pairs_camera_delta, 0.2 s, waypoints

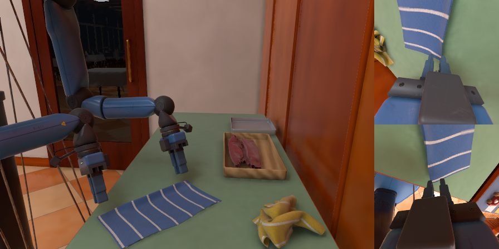R -241 205 757, 27 96 -6, 55 -20 -81, 18. L -20 153 919, 27 96 -5, -55 20 81, 18. Base. Camera 468, -1 -96 -29

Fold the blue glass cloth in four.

R: position x=-1 y=-5 z=+1 rotation rx=+0.6 ry=-0.3 rz=+0.6 grip=+6 | L: position x=-1 y=-4 z=+0 rotation rx=+0.4 ry=-0.1 rz=+0.5 grip=+6 | base forward=+0 left=+0 turn_left=+0.0
